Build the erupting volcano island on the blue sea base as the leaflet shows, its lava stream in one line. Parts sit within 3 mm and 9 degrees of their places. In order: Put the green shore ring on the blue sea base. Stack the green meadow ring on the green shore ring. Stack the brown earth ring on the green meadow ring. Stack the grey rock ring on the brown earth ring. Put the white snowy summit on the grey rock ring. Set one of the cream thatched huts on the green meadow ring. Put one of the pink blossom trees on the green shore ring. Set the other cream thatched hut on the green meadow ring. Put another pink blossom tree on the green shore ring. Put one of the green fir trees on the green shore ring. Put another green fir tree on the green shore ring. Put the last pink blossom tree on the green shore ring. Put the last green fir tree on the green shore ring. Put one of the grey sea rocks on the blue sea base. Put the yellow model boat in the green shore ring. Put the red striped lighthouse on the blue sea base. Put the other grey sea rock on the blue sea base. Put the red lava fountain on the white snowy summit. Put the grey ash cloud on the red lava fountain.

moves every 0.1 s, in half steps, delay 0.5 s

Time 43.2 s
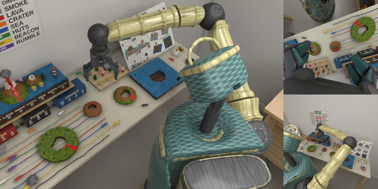C549 R465719469499600500401499485112e580659505

hold
B499500505
B495500517
B490500533
R498500493 B486499547
R497500495 B483499559
R497500497 B481499565
B480499568
B481499566
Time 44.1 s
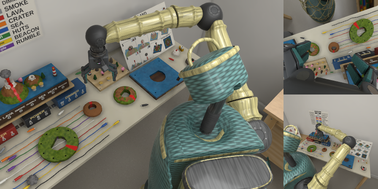C549 R463720465499600500402499482112e578659505

B482499560
B485499549
B489499536
R501500502 B494500519
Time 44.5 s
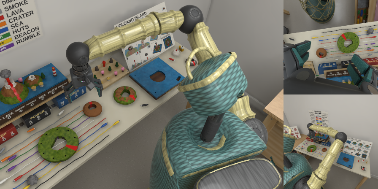C549 R449720436499600500407499464112e556659498

R503500505
R502500507
hold
hold
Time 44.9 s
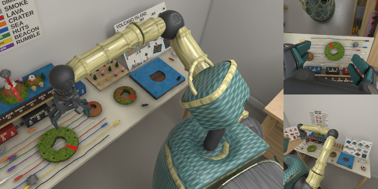C549 R441719407499600500415500448112e533659484

hold
hold
hold
R488514505500502500500
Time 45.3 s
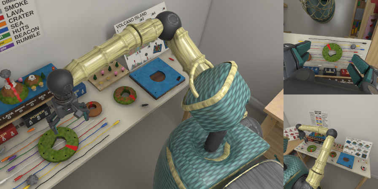C549 R441720406499600500415499447112e532659484

R474530512502506500500
R460550519504516501500
R451562525505524503500
R446568528505530503500
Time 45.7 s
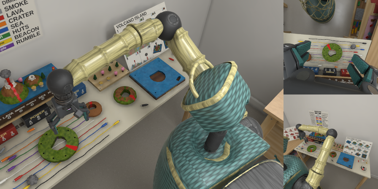C549 R441720406499600500415499447112e532659484

R443570531507534504474
R441572531507534504500
R441570529507534504500
R443570529507534504500
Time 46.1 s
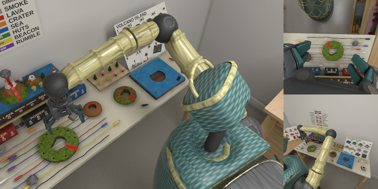C549 R434728409499600502411500455112e529662483

R443570531507534504500
R443572529508534502500
R446574528510534502500
R448578526510534502500
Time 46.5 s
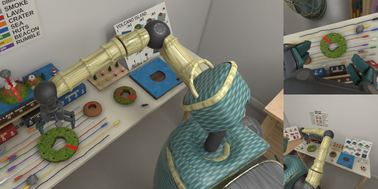C549 R420745417499600507402500481111e520668478

R453580523508532502500
R464582520506524501500
R474582514504514501500
R486564505502506500500e483548496
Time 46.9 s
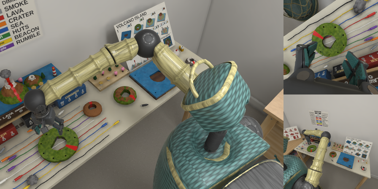C549 R410759423501599512400500504086e513674473

R496542501e493546511
R500520500e499530512
R502506500
hold
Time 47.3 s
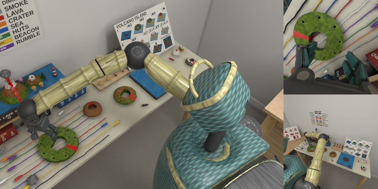C549 R400779428504599516403500525086e502687466

hold
R500500500
hold
R500506500
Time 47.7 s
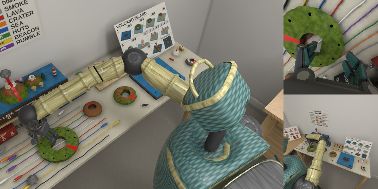C549 R399785429504599517403500526086e501694467

R500516500500500502500
R500524500
R500524500
R500516500
R500508500
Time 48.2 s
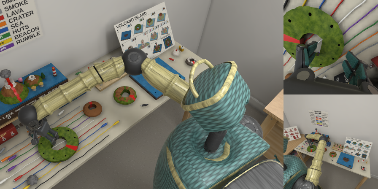C549 R400785429504598517403500526086e501694468

hold
hold
R500500500500500500476
hold
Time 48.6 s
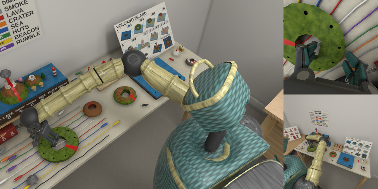C549 R399790429503599517403499526086e501697468

hold
hold
R500496500
R503480503
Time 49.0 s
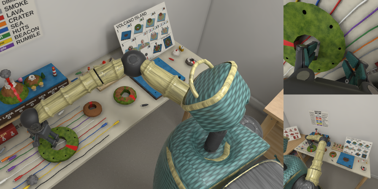C549 R399791429503599517403499526086e501697468

R512462511
R533450533500502500500
R552452554500504498500
R566464568499506498500
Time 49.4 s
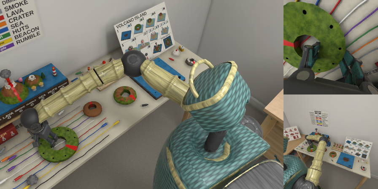C549 R399791429503599517403499526068e501697468

R572478574499508498500
R574488576499510498500
R576494576499512498500
R575498578500512498500
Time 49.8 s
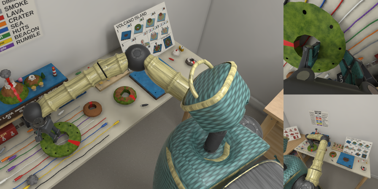C549 R404783433503598517404498527068e505692472

R575498578500510498500
R575496578499510498500
R576494576499512498500
R575496578501512496500
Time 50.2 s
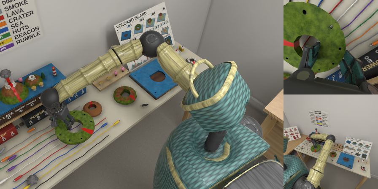C549 R420779449504599516406498533068e519685487

R576498576501512496500
R574496576499512498500
R576496576499512498500
R576496576500512498500
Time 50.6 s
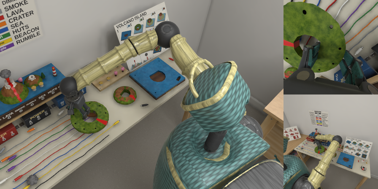C549 R437778466505599516408498540068e536681500

R574496576500512498500
R574496576500512498500
R574496576500510498500
R574496576499510498500
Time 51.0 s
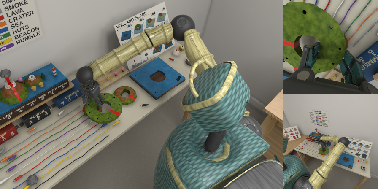C549 R454778482507599515412498548068e554678509

R574496576499512498500
R574496574500512498500
R574496574500512498500
R572494576500512500500
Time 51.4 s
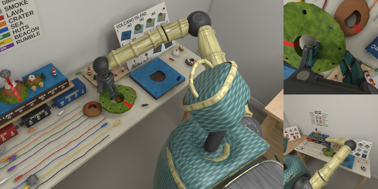C549 R471777499508599515417498555068e572677516

R572494576500510498500
R574496576500510498500
R572496576500512498500
R574496574500512498500
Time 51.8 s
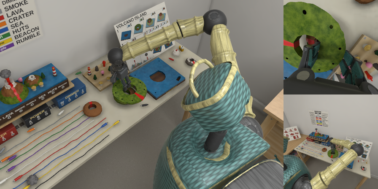C549 R488777516509599514422499562068e591676521

R572496574500510498500
R572498574500508500500e568518500
R569502571500506500500
R559508560
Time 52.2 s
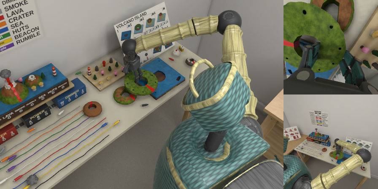C549 R504776532510599513427498569068e609677522

R543512544500502498500
R521520522
R505524505
R499516498
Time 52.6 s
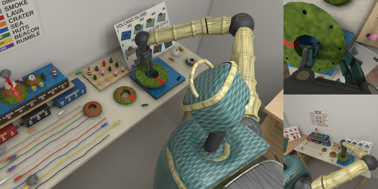C549 R521776549511599513432498573068e624680522

hold
R499496498498500500500
hold
hold
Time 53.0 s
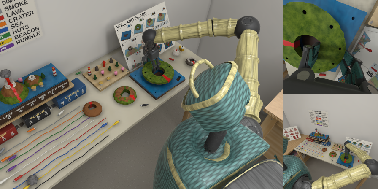C549 R529781557512599513433498574068e632684522

hold
hold
hold
R499498496
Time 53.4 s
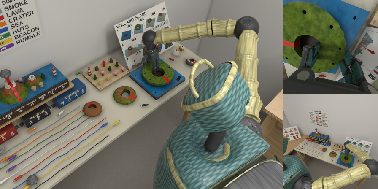C549 R529782557512599512433499575068e632684522

hold
R499496498
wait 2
R500504500
R500510500
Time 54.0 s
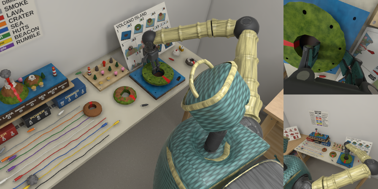C549 R529782556512599512433499574068e632684522

R500512500
R500510498
R500508498
R499506498
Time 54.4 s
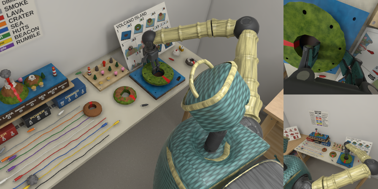C549 R529782556512599512433499574068e631684522

R498504500
R500502500
R500500498
hold
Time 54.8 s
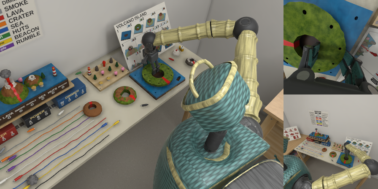C549 R529785556512599512433499574068e631685523

hold
hold
hold
R500500500500500500514
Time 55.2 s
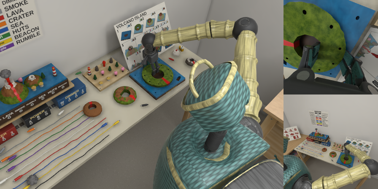C549 R529786556512599512433499574068e631685523

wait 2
R498500500
R498498500
R500482500
R499464498
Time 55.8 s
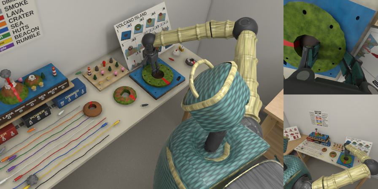C549 R529786556511599512433498574082e631686523

R487458486
R472462472500498500500
R451470455498492501500
R439482439495488503500e464494503
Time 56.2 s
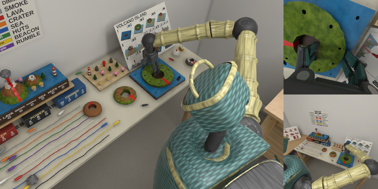C549 R529786556512599512433499574082e631686523

R432494432493486504500
R429500431492484506486
R429502431492482506500
R427502428492482506500
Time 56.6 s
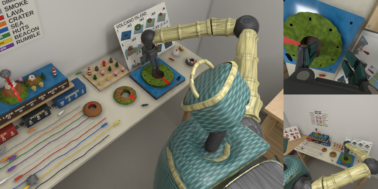C549 R525777552511599512432498573082e628681522

R429504429492482506500
R427506428492482506500
R430508431492484506500
R434510434493486504500
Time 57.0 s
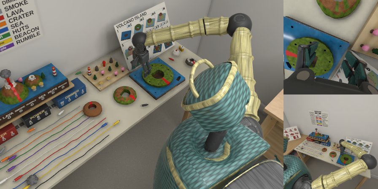C549 R511776540507599509425499566082e620680523

R447514448495490503500
R462520462495494503500
R480524481498498501500
R495524495
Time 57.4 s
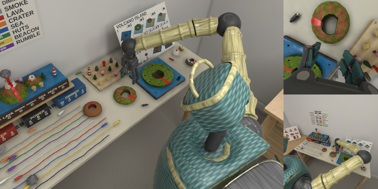C549 R495777525502600504417499556068e608681524

R500516500
hold
hold
hold
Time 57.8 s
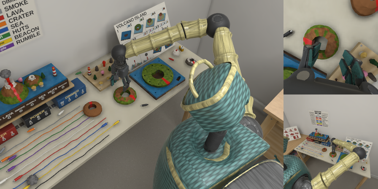C549 R483780513500600500413499549068e596683524

hold
hold
R502500500
hold
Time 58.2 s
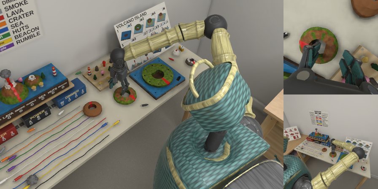C549 R482784512499600500413499549068e595685524

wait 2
R500510500
R500520500
R500526500e499520506
R498526500
R500520500
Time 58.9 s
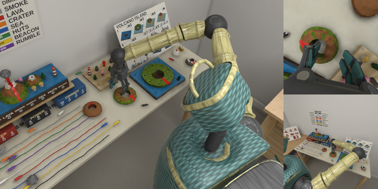C549 R483784513499600500413499549068e595685524

R500512500
R500506500
R498504500
R499502498500500502474
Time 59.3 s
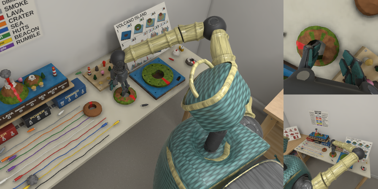C549 R482789513499600500413499549068e594688525

R500500498
hold
hold
R500496500
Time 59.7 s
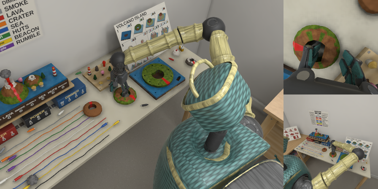C549 R482791513499600500413499549068e594689525

R501478502500500498494
R508456508500502500500
R527440523500504500500
R550434539500508500500
R567446556500514500500
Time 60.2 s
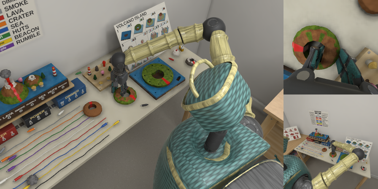C549 R482791513499600500413499549047e594689525

R577464564500516498500
R582480568499518498500
R582488570499518498500
R584492570500518498500
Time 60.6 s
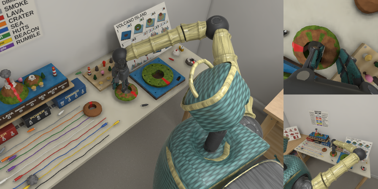C549 R485783515499600500413499550047e599685525

R584492570500520498500
R582494568500518498500
R578498567500516498500e568518492
R566504558500512500500
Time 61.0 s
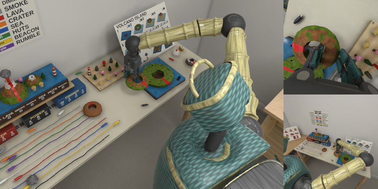C549 R502774528498600500420498560047e618682524

R551512544500508500500
R528520521
R507526504
R498518500
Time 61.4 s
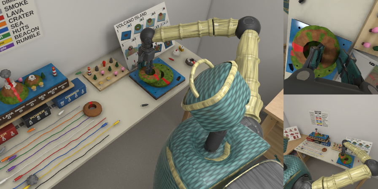C549 R521773543499600500429499570047e635684522

R498504500
hold
hold
hold
